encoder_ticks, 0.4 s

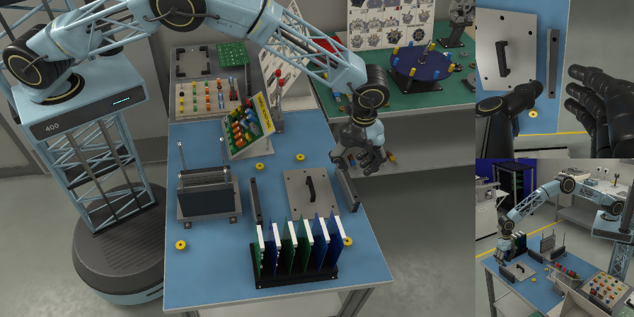R joints -42 61 8 61 -7 54 -15, 680 645 146, 4 8 -100, 43 90 9, 34, tips 0 -30 176, 30 28 178, 0 28 178, -30 28 178. Torso joints 630. Base. Camera 1076 29 928, -58 33 -75, 53 85 -4
1572,2740,2137,2742,1973,2661,1873,34,0,-30,176,30,28,178,0,28,178,-30,28,178,630,0,0,2048

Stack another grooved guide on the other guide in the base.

1570,2797,2136,2733,1970,2618,1874,34,0,-30,176,30,28,178,0,28,178,-30,28,178,630,0,0,2048
